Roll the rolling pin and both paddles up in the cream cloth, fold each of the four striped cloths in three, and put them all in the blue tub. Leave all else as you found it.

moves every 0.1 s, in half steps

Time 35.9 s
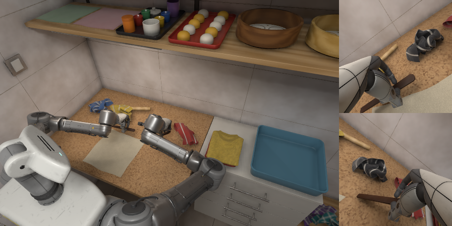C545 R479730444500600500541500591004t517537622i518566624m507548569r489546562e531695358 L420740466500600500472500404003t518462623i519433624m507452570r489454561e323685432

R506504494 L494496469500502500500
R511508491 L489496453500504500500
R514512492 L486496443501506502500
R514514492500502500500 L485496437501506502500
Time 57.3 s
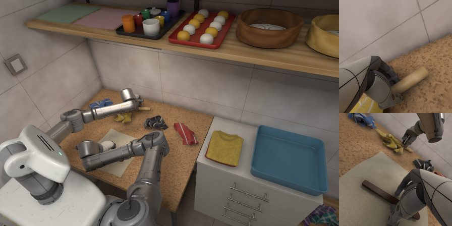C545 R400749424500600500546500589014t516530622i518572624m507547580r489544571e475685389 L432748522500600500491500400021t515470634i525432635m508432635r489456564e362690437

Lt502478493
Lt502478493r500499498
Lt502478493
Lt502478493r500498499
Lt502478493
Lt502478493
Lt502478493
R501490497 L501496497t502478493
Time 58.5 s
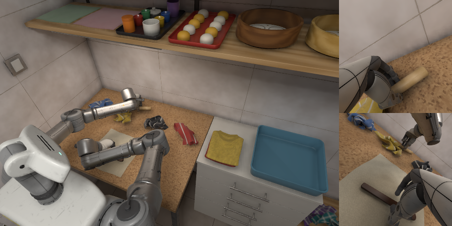C545 R400746424500600500546500589014t516530622i518572624m507547580r489544571e475683390 L433747522500600500491500400021t515470634i525432635m508432635r489453560e363689437

R505470497e508462509 L518488495t502478493
R514472492500496500500e518452511 L524490493t502478493
R525474483500494500500e531464506 L527492491t502478493
R542478476500492500500e552476498 L529492490500498500500t502478493
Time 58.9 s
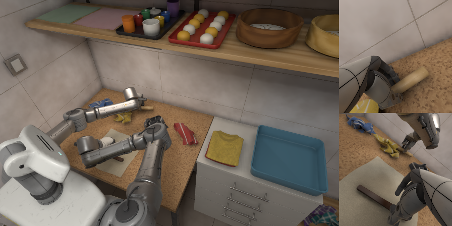C545 R402740423500600500544500590014t516530622i518572624m507547580r489544571e478675392 L438746521500600500491500400021t515470634i526432635m508432635r489453560e367689437

R552480470500490500500e562484492 L532492491t502478493
R560482468500488500500e574482488 L535492489500500500500t502478493
R565484465500486500500e578484483 L533494488t502478493
R565484465500488500500e580484480 L530492488t502478493
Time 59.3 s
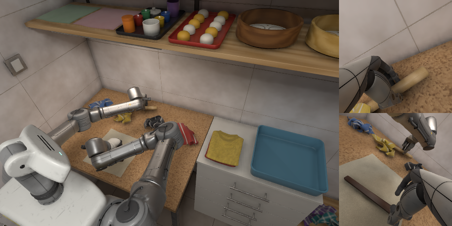C545 R414736417500600501536499593014t516530622i518572624m507547580r489544571e492671390 L444745520500600499492499400021t515470634i526432635m508432635r489453560e373688437

R564484466498488501500e574482476 L525492488t502478493
R561486470498488501500 L523490487t502478493
R559486471499488498500 L520492486500502500500t502478493
R561486470499488498500 L521490488t502478493
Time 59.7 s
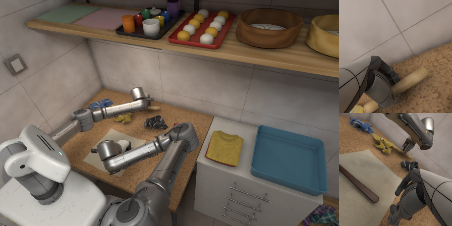C545 R425734412499600500529500596014t516530622i518572624m507547580r489544571e507668384 L449744518500600500492500400021t515470634i526432635m508432635r489453560e376688436

R563486469500488500500e575476462 L519490489500502500500t502478493
R566488470500488500500 L518490487500504500500t502478493
R563488469500488500500e576496448 L516490488t502478493
R561492470499488498500 L515490489502504499500t502478493
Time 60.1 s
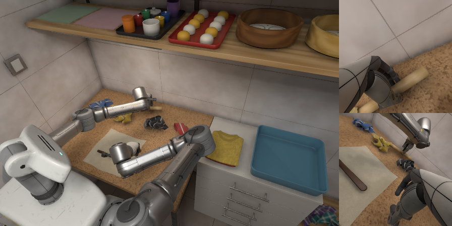C545 R440731405499600501520500598014t516530622i518572624m507547580r489544571e523665376 L453742516500600499489499401021t515470634i526432635m508432635r489453560e378687436

R553494472500490500500e566516442 L511492491500504500500t502478493
R537494479500490500500e553602426 L508494493t502478493
R522494485500492500500e525698406 L504494495500502500500t502478493
R524498489e490724398 L502494496t502478493
